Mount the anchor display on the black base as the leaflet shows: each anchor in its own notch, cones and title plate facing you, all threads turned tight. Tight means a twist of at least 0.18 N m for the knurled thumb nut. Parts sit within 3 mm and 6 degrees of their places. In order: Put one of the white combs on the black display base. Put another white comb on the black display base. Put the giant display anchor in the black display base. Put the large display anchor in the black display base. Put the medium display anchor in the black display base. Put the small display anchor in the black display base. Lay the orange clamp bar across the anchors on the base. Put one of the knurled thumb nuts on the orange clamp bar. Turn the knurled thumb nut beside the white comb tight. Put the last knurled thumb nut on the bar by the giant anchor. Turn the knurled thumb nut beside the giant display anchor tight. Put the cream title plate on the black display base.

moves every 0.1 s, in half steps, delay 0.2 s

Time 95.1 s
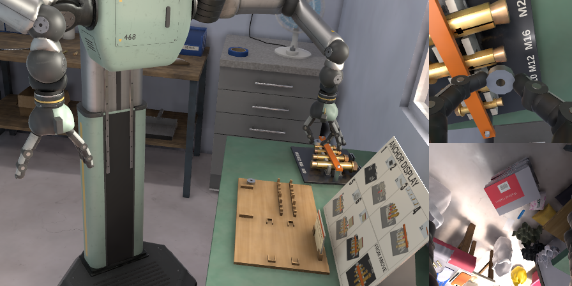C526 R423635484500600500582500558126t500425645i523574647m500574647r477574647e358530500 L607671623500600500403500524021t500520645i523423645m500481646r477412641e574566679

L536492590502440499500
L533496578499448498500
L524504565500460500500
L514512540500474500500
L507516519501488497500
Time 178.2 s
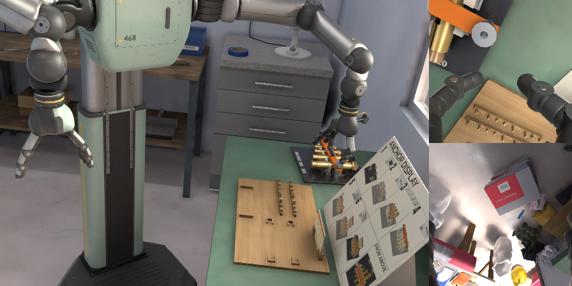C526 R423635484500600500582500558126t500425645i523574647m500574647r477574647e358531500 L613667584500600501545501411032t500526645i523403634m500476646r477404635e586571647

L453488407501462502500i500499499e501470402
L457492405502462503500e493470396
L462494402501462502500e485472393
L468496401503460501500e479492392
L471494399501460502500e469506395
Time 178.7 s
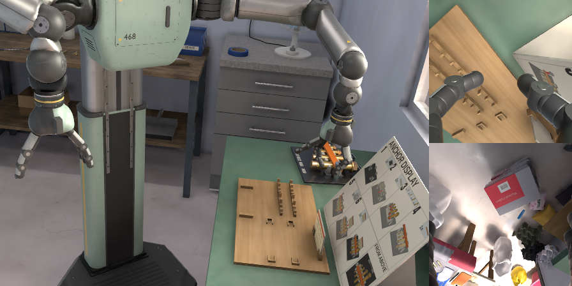C526 R423635484500600500582500558126t500425645i523574647m500574647r477574647e358530500 L600664558498600502573503432032t500526645i523398630m500476646r477397629e586565623

L469498398501460502500
L471500401500460500500
L470504400498460501500e446514395
L473506402499462503500e430512390
L477510416500468500500
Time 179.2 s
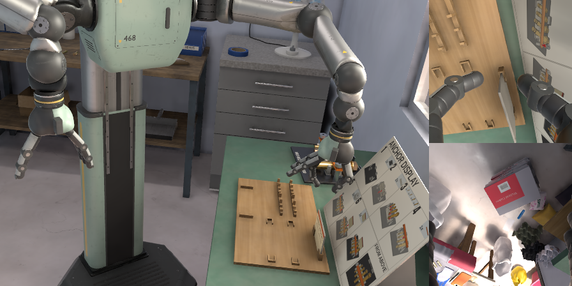C526 R423635484500600500582500558126t500425645i523574647m500574647r477574647e358531500 L592663529495600502593505465032t500526645i523398629m500476646r477397629e578566595

L481518435500474500500
L489522460498484501500
L496524486
L500514500497498499500
hold
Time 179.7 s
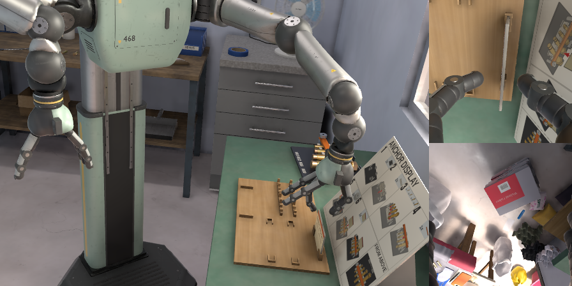C526 R423635484500600500582500558126t500425645i523574647m500574647r477574647e358531500 L586668508493600501599507492032t500526645i523398629m500476646r477397629e560572571

hold
hold
hold
hold
L500498507
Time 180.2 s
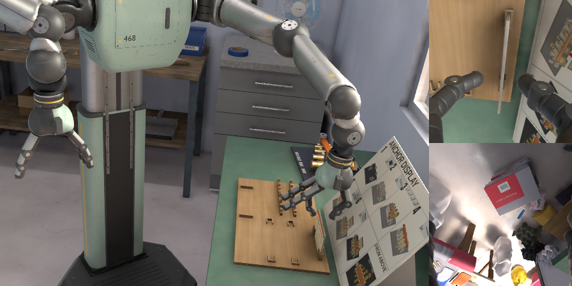C526 R423635484500600500582500558126t500425645i523574647m500574647r477574647e358531500 L586670507493600500599507493032t500526645i523398629m500476646r477397629e559574571

L501498509
hold
hold
hold
L499512505501500502500t500498500m500502500
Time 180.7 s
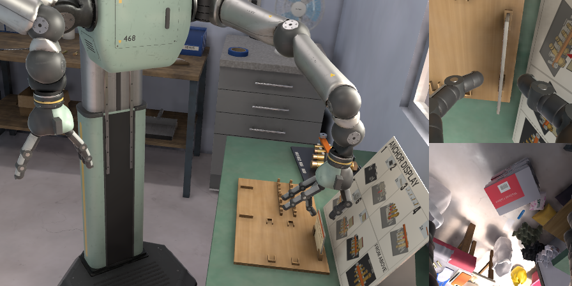C526 R423635484500600500582500558126t500425645i523574647m500574647r477574647e358531500 L587670508493600500599507493032t500526645i523398629m500476646r477397629e560573571

L500524504t500496500m500504500
L499530503
L499530503t500496500m500504500
L499524505t500498500
L499516505t500491498i500504503m500514496r500503502
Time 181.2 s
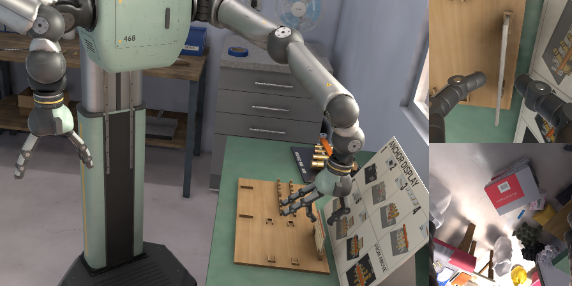C526 R423635484500600500582500558126t500425645i523574647m500574647r477574647e358531500 L587676507492600501599508493026t500523645i523398629m500479646r477397629e556578568

L499508505t500498500i500500499m500502500r500500499
Lt500495499i500501500m500507498r500501501
Lt500502501i500497498m500495502r500498498
Li500499500
Li500499500
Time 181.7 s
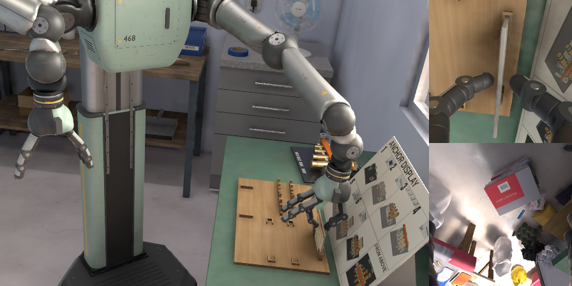C526 R423635484500600500582500558126t500425645i523574647m500574647r477574647e358531500 L587679507492600501599508493013t500517644i523398629m500487645r477398630e552581566

hold
L498498508
hold
hold
hold
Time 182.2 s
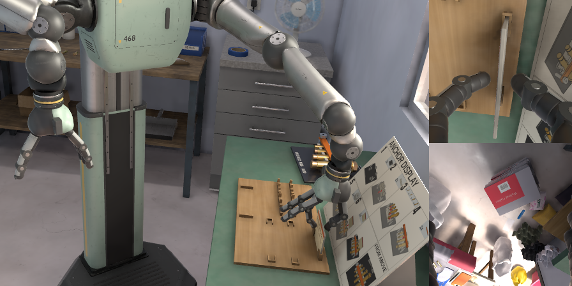C526 R423635484500600500582500558126t500425645i523574647m500574647r477574647e358531500 L587679507492600501599508493019t500519645i523398630m500483646r477398629e553581566

Lt500497500m500503500
Lt500496500m500505500
Lt500496500
Lt500496500m500505500
Lt500496500m500505500
Lt500496500m500505500
Lt500496500m500505500
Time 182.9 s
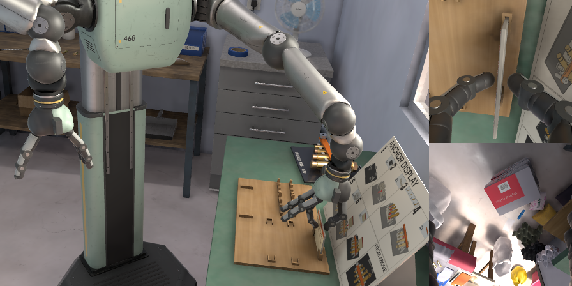C526 R423635484500600500582500558126t500425645i523574647m500574647r477574647e358531500 L587679507492600501599508493010t500516645i523398630m500487646r477398629e553581567

Lt500496500m500505500
Lt500496500m500505500
Lt500498499m500504498
Lt500493497i500502501m500512494r500501502
Lt500488494i500505504m500520489r500504503
L497488506t500486493i500507506m500521488r500506505
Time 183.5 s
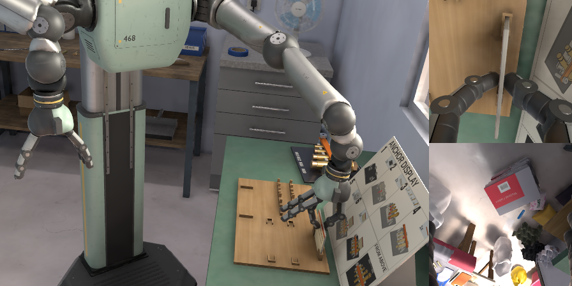C526 R423635484500600500582500558126t500425645i523574647m500574647r477574647e358531500 L587679507492600501599508493001t500511645i523398630m500493647r477398629e553581567

L497468506t500486493i500506505m500522488r500506505
L502456511i500504503r500506505
L501456518i500504503r500506505
L507462535500502500500r500507505
L513470562501504502500r500507504
